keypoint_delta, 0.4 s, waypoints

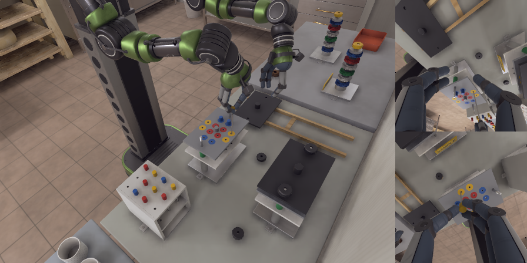R 67 519 581, -4 100 -2, -90 -4 -44, 2, tips 0 -11 145, 12 10 146, -12 7 146. L 204 546 691, -20 98 -9, 25 -4 -97, 43, tips 0 31 145, 12 -29 147, -12 -29 146. Base. Camera 800, -6 73 68, 100 9 0

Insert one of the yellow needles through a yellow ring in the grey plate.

R494537502500500496508501500t500505498i500494498m500498500 L500500500501500496499500504t500500500i500500500m500501500 B500500500
